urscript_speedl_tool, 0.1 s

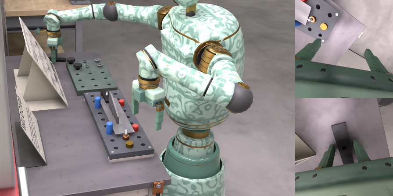R -408 953 2174, 0 100 0, -3 0 100, 47. L 47 769 1315, 1 100 0, 62 0 -79, 110. Base. Camera 965, 3 47 88, 100 -6 0

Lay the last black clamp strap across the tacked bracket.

speedl(in_tool([0.000, 0.000, 0.000, 0.00, 0.00, 0.00]), a=5) # right
rq_move(230) # right
speedl(in_tool([0.000, 0.000, 0.000, 0.00, 0.00, 0.00]), a=5) # left
rq_move(0) # left
set_base([0.000, 0.000, 0.00])
